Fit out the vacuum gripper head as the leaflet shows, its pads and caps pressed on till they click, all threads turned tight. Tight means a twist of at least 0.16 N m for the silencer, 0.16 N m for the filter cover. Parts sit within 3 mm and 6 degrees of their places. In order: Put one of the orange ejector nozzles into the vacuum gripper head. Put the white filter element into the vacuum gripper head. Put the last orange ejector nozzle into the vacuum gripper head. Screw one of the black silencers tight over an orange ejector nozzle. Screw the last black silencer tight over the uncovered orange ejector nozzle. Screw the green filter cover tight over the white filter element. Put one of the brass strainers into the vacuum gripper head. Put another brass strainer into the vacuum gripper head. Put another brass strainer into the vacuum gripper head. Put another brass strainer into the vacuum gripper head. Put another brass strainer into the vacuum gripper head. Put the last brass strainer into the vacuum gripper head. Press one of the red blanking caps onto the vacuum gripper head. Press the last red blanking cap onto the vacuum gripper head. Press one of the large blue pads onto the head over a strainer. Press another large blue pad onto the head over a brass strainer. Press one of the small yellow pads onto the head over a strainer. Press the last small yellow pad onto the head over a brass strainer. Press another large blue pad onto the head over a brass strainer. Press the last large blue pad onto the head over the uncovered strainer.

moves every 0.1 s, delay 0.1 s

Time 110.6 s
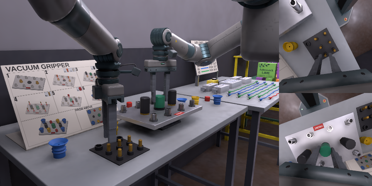C512 R522561489499600499406499465046e583514546 L478573414500600500544500410030e463467340

hold
hold
hold
hold
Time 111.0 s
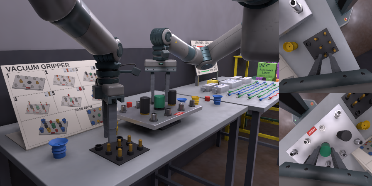C512 R522561489499600500400499501046e583518543 L479572414500600500544500410030e463467340

R501501501501500499515
hold
hold
R502499500500500500500
R502498499500496500500e499492504
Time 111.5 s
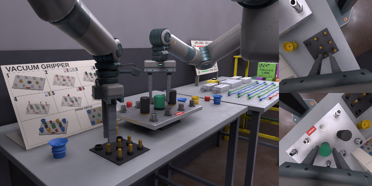C512 R522562489500600500400500501061e583518543 L478573414500600500544500410030e463467340

R502498499500477500500e493465518
R501499500500455500500e487439529
R501499502500440500500e488440527
R502499502499434500500
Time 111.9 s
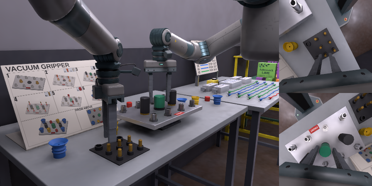C512 R522562489500600501403500477061e581508548 L479572414500600500544500410030e463466340

R502498500499433499500
R502499500499433499500
R501499500499433500500
R501499500499433500500
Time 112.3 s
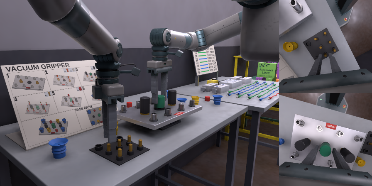C512 R522562489500600501450501413061e578496552 L478573414500600500544500410030e463466340

R502499500499433500500
R501499500499432500500
R502499500499432500500
R501499500500433500500e495481502
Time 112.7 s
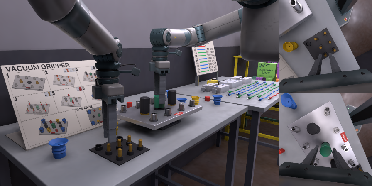C512 R522562489500600500531500405061e577489554 L478573414500600500544500410030e463466340

R502499500500433500500
R501499500500433500500
R501499500499432500500
R501499500500432500500
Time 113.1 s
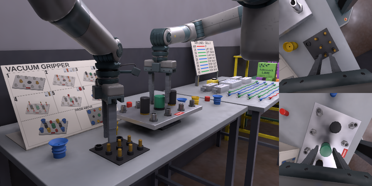C512 R522562489500600500591500459061e575483554 L478573414500600500544500410030e463466340

R501499500500433500500
R502499500500433500500
R502499500500433499500
R502499500500432499500
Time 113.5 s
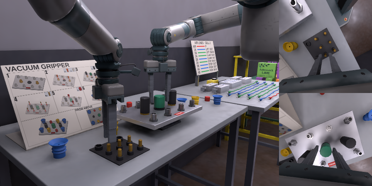C512 R522562489500600500595500530061e574478555 L478573414500600500544500410030e463466340

R501498500500433500500
R501499500500435500500
R501499500500449500500
R501499500500465500500
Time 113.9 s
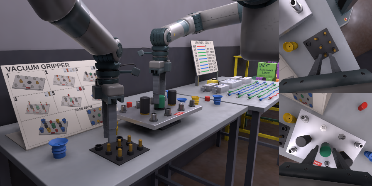C512 R522562489500600500533500594061e573474554 L478573414500600500544500410030e463466340

R502499500500482500500
R502499500500492500500
hold
R501499500500500500460
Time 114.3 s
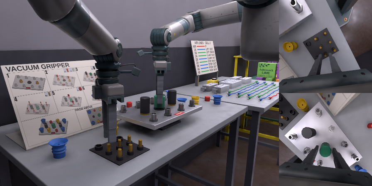C512 R522562489500600500502500600061e572472554 L478573414500600500544500410030e463466340

R501499500500500500460
R501499500500500500460
R501499500500500500490
R501499500500500500490
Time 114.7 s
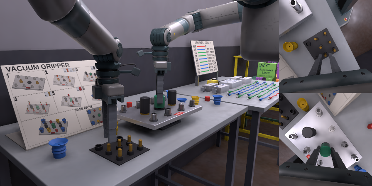C512 R522562489500600500501500600046e572472554 L478573414500600500544500410030e463466340

R501499500500500500490
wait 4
R501499500500522500500e500501500
R501499500500544500500
R501499500500559500500
R501499500500562500500
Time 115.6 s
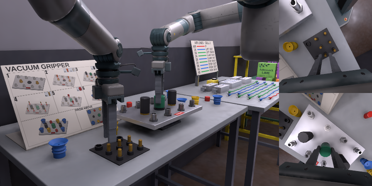C512 R522562489500600500533500595046e572473554 L478573414500600500544500410030e463466340

R501499500500563500500
R501499500500564500500
R501499500500564501500
R501499500501564501500
